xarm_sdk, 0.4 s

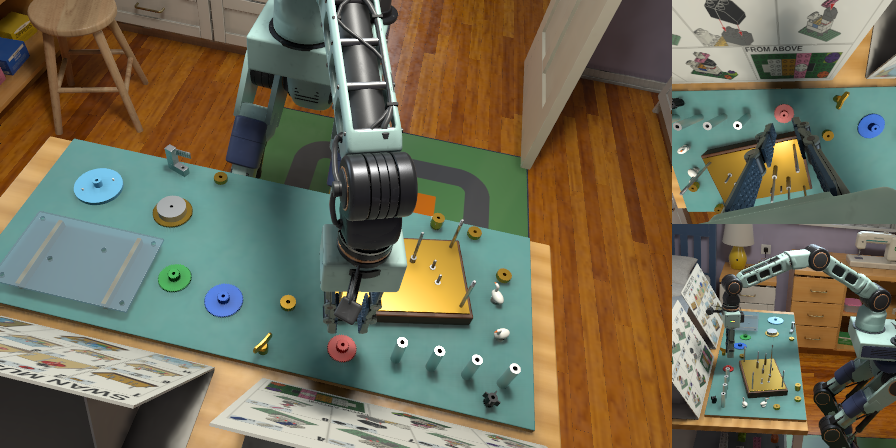R 641 225 104, 0 1 -100, 25 -97 -1, 31. Base. Camera 1002 227 772, -61 -7 -79, -22 97 9
arm.set_servo_cartesian([640.6, 225.3, 104.1, -179.6, -0.1, 14.7])
arm.set_gripper_position(192)
base.move(0.0, 0.0, 0.0)

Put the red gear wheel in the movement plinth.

arm.set_servo_cartesian([644.1, 226.2, 77.9, -179.7, -0.1, 14.8])
